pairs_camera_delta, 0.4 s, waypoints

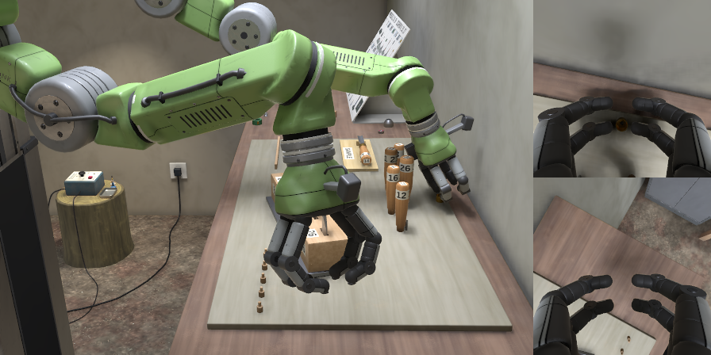R 75 128 725, 17 98 10, -89 20 -41, 23, tips 18 -19 130, 18 20 131, -18 20 131, -18 -19 130. L 366 30 1241, 43 81 39, 12 38 -92, 23, tips 18 20 131, 18 -19 131, -18 -20 130, -18 20 130. Base. Camera 535, -3 -93 -38

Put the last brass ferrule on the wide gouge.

R: position x=+0 y=+0 z=+0 rotation rx=-0.1 ry=+0.0 rz=+0.0 grip=+1 thumb thumb_x=+0 thumb_y=-1 thumb_z=+0 index index_x=+0 index_y=+1 index_z=+0 middle middle_x=+0 middle_y=+0 middle_z=+0 ring ring_x=+0 ring_y=+0 ring_z=+0 | L: position x=+0 y=+7 z=+3 rotation rx=+0.0 ry=-0.1 rz=-0.4 grip=-12 thumb thumb_x=+0 thumb_y=-5 thumb_z=+0 index index_x=+0 index_y=+7 index_z=+0 middle middle_x=+0 middle_y=+7 middle_z=+0 ring ring_x=+0 ring_y=-7 ring_z=+0 | base forward=-1 left=-1 turn_left=+0.0
